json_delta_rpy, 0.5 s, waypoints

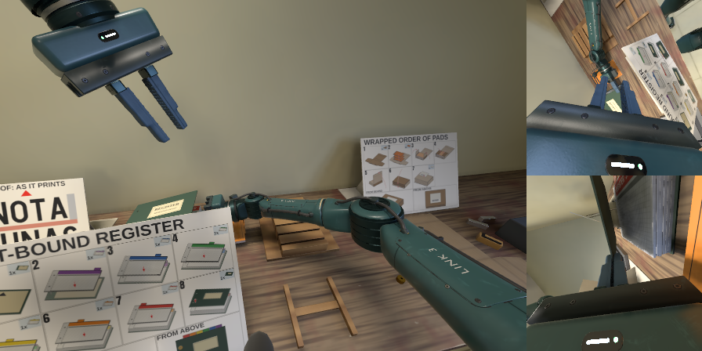R 496 217 99, -7 98 -19, 3 -19 -98, 2. L 379 133 416, 16 -33 -93, -75 57 -33, 24. Base. Camera 119 -2 495, 84 -2 -54, -2 -100 0

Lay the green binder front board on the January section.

{"right": {"position": {"x": 1.1, "y": 0.7, "z": -12.8}, "rotation": {"roll": 0.5, "pitch": 0.0, "yaw": 0.5}, "grip": 0.00}, "left": {"position": {"x": 0.0, "y": -0.1, "z": 0.0}}, "base": {"forward": 0.1, "left": 0.1, "turn_left": 0.0}}
